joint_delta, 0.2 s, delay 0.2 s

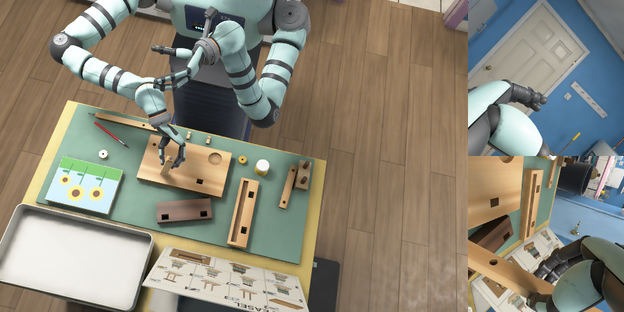R joints 81 50 -65 112 59 -58 -6, 569 -24 202, 83 -6 -56, -2 99 -14, 15, tips 12 25 104, 20 52 105, 5 53 105. L joints 80 12 -14 118 42 -96 147, 488 -52 549, 34 -93 10, -93 -35 -9, 81, tips 13 10 103, 20 -89 104, 5 -90 105. Torso joints 229. Base. Camera 999 161 1312, -41 -1 -91, -21 97 9

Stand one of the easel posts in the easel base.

R390539553588329545553486t502519493i498490496m499492496 L500500500499500501500500 B500500500
